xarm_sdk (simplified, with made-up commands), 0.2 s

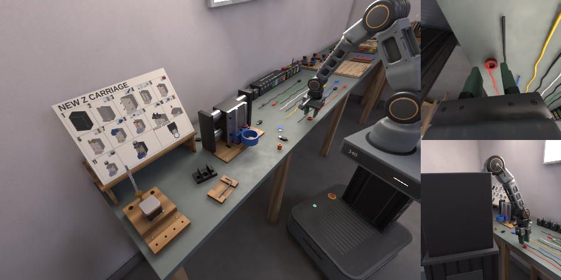R 53 -380 45, -13 -6 -99, 35 -94 1, 37. Base. Camera 921 276 637, -29 -74 -61, -90 42 -8
arm.set_servo_cartesian([52.9, -379.5, 45.3, 179.4, 8.3, 20.2])
arm.set_gripper_position(337)
base.move(0.0, 0.0, 0.0)

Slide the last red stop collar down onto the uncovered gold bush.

arm.set_servo_cartesian([52.1, -379.0, 44.2, 179.4, 8.3, 19.7])
